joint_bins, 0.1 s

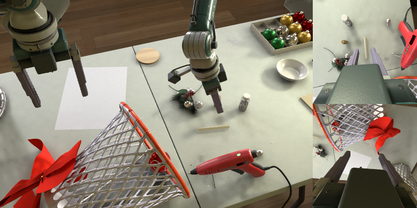R joints 93 0 -84 88 92 -96 88, 292 46 330, 0 0 -100, 0 -100 0, 80. L joints 37 76 -71 103 49 -69 119, 263 430 127, 6 34 -94, 98 -17 0, 33. Torso joints 638. Camera 716 108 769, -61 19 -77, 31 95 0

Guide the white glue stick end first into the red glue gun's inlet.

127 128 127 128 127 129 128 255 130 127 125 126 128 130 129 105 120
